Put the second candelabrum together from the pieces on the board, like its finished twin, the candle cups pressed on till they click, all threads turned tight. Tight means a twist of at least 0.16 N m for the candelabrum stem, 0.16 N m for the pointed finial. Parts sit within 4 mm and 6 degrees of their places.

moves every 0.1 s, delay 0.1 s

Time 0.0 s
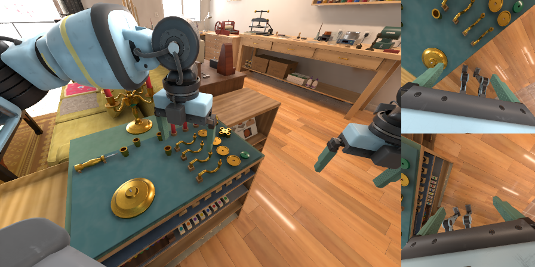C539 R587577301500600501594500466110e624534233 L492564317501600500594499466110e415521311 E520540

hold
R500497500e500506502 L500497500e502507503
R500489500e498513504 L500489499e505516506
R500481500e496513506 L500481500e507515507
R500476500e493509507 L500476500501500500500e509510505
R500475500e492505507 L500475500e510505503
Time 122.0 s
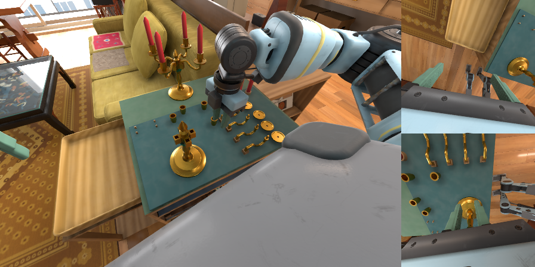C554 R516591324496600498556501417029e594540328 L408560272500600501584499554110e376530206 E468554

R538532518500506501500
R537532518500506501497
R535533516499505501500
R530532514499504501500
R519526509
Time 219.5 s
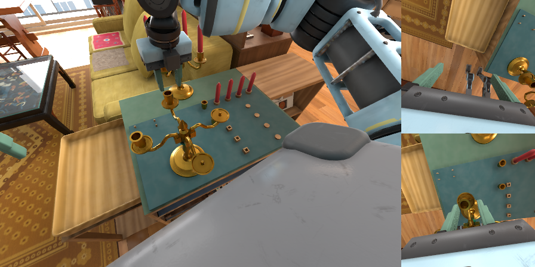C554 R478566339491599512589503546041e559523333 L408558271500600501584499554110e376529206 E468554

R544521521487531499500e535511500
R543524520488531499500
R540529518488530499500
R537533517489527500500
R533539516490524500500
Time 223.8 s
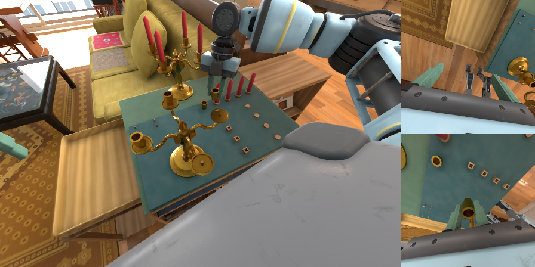C554 R511584352491598482592501461027e587536331 L408559272500600501584499554110e376529206 E468554

R485456479500490500500e487479501
R481463472501487499500
R477471466501484499500
R475483460500482500500
R477493457500481500500
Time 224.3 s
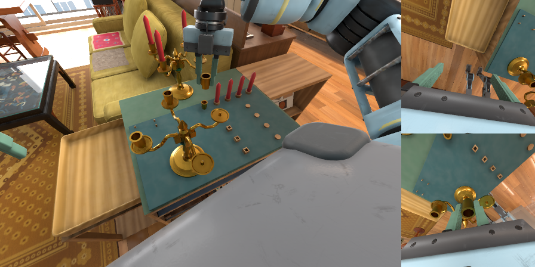C554 R501564337496598482599501484027e579526331 L408558271500600501584499554110e376529206 E468554

R484498453501479500500
R490498450501479500500e486494501
R497499449501479500500e490493500
R501499449500479500500e489492499
R505499449500479500500
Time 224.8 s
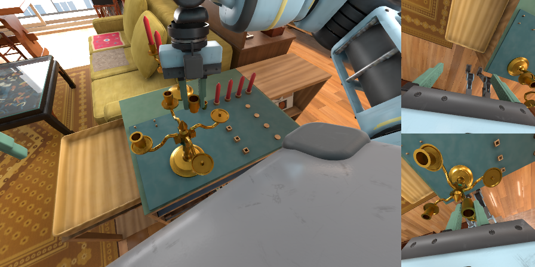C554 R496563311503599484597500523027e570522332 L408559271500600501584499554110e376529206 E468554

R507499450500480500500
R508502453500482500500
R507507458501484500500
R505511474500490500500
R502513491
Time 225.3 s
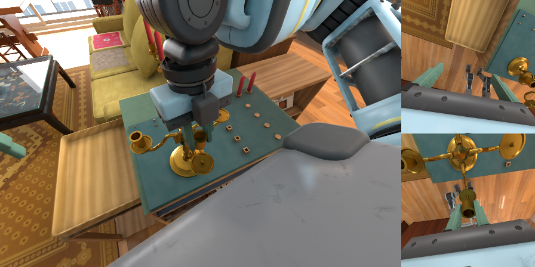C554 R500564286508599488584499554027e563520332 L408558271500600501584499554110e376529206 E468554

R500510499
R500507500500500500500
hold
R500501500
hold
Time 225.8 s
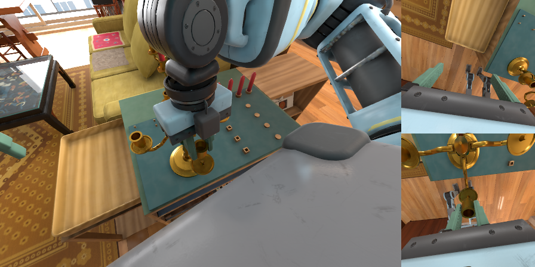C554 R500569285509599488583500555027e561522333 L408558271500600501584499554110e376529206 E468554

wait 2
R502507498
R503513496
R503514496
R502511498
R501508500
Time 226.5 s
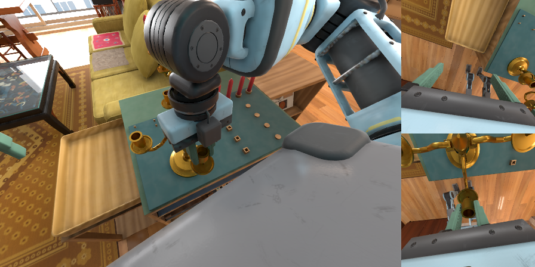C554 R501573284509599487583500555027e561524333 L408558271500600501584499554110e376529206 E468554

R500507500
R500507500
R499508501
R499508502
R500509502e500502500
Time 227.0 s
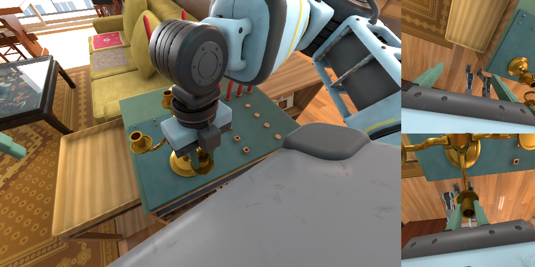C554 R501577284509599487583500555027e561526334 L408558271500600501584499554110e376529206 E468554

R500510502e502503501
R499510503e501503501
R499508502
R499506502
R499503503
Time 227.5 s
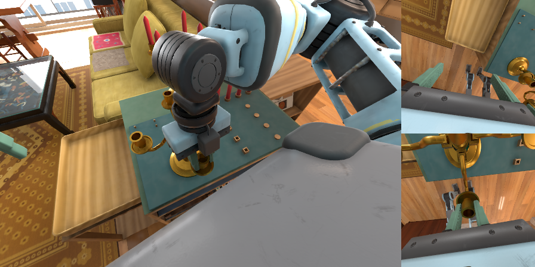C553 R501579284509599487583500555027e561527334 L408559272500600501584499554110e375529206 E468554

R500499502
R500497502
R500496501
R500496501
R500496500
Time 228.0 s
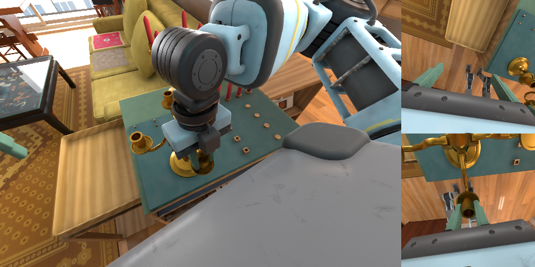C554 R501578284509599487583500555027e562527334 L408559271500600501584499554110e376529206 E468554

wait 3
R500499500
hold
hold
R500502500
R500505500500500500514
hold
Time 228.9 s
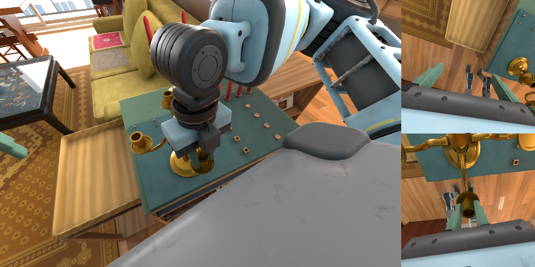C554 R501577284509599487583500555027e562526333 L408559272500600501584499554110e376529206 E468554

hold
hold
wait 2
R500491500
R500480501
R500472505500501500500
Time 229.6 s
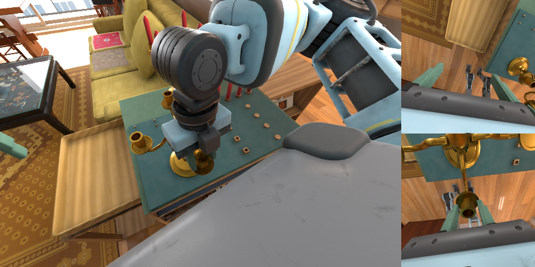C554 R501577284508599487583500555041e562526333 L408559272500600501584499554110e376529206 E468554

R500471512501503501500
R500485528503507501500
R501502544505510501500e523502499
R502512551505511501500
R502514551506511501500
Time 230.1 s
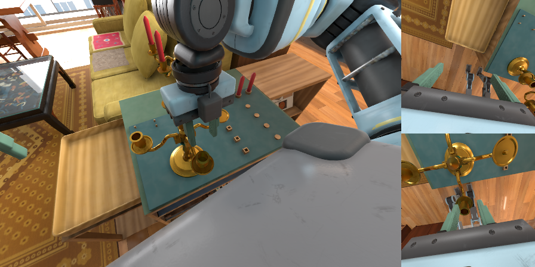C554 R501568296506599491588499547041e568522332 L408559271500600501584499554110e376529206 E468554

R501515552506512501500
R501515552506512501500
R502515552506512501500
R502514552507512501500e509504499
R501515552507512501500
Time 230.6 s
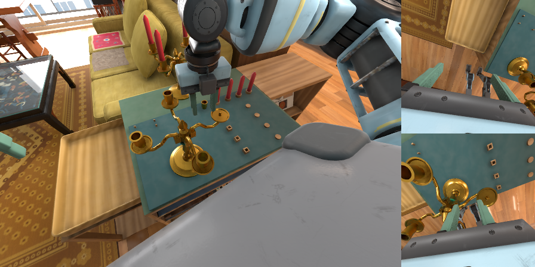C554 R502575323503600499596498526041e577528332 L408558271500600501584499554110e376529206 E468554

R501514552506512501503
R501515551506512501500
R501515552507512501500
R501516551506511501500e493506502
R501518550506511502500e492505502
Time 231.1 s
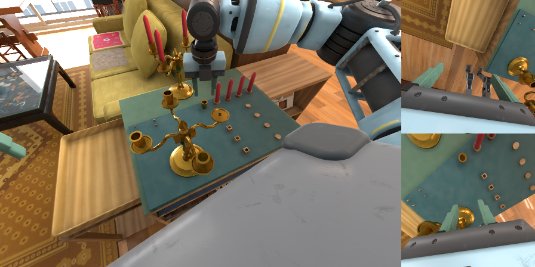C554 R502582351502600510600498503044e578531333 L408558271500600501584499554110e376529206 E468554

R501524548506511502500
R501530543506510501500
R501537535505508501500
R500543529504506501500
R499544519503504501500
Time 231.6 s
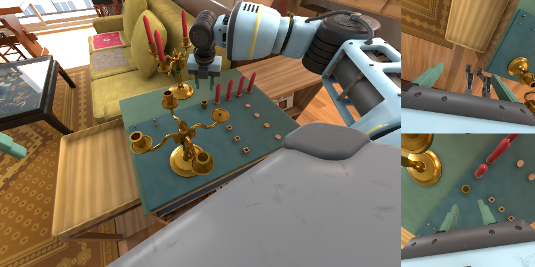C554 R503597376503598518599500484044e572538334 L408558271500600501584499554110e376529206 E468554

R499543511502502500500e491517500
R499533505502501500500e494511500
R499522502
R500513500
R499506500
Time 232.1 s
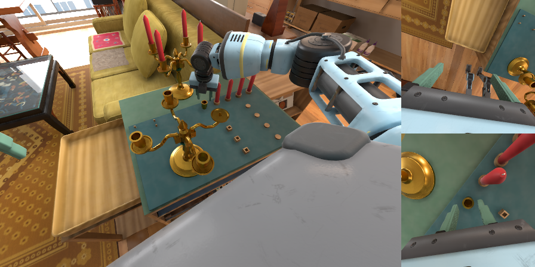C554 R503616382503598521598501480044e568545334 L408558271500600501584499554110e376529206 E468554

R500503500
hold
hold
hold
hold
R500509501
